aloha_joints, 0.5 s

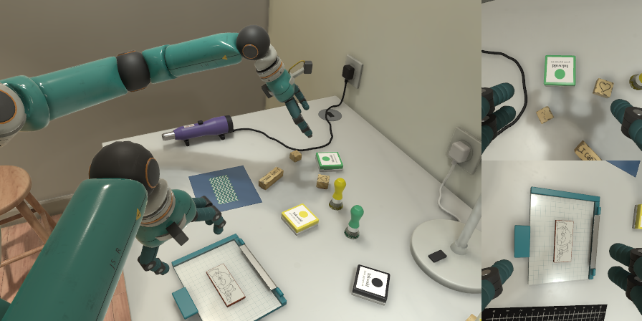R joints 120 41 -68 103 89 -75 45, 477 94 171, 14 37 -92, 68 64 36, 87, tips 0 -54 146, 12 51 147, -12 51 147. L joints 70 79 -18 76 -115 77 -74, 667 526 155, 54 12 -84, 14 -99 -5, 87, tips 0 54 146, 12 -50 147, -12 -50 147. Torso joints 352. Camera 611 -305 658, -10 79 -61, 99 12 -1
[1.220, 1.372, -0.306, 1.321, -1.999, 1.338, -1.300, 0.69, 0.000, 0.054, 0.146, 0.012, -0.050, 0.147, -0.012, -0.050, 0.147, 2.100, 0.721, -1.195, 1.805, 1.561, -1.301, 0.785, 0.69, 0.000, -0.054, 0.146, 0.012, 0.051, 0.147, -0.012, 0.051, 0.147, 0.352]

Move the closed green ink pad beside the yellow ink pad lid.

[1.315, 1.261, -0.368, 1.089, -2.061, 1.230, -1.420, 0.66, 0.000, 0.051, 0.145, 0.012, -0.050, 0.147, -0.012, -0.050, 0.147, 1.921, 0.648, -1.162, 1.796, 1.258, -1.029, 1.385, 0.67, 0.000, -0.052, 0.145, 0.012, 0.050, 0.147, -0.012, 0.050, 0.147, 0.352]
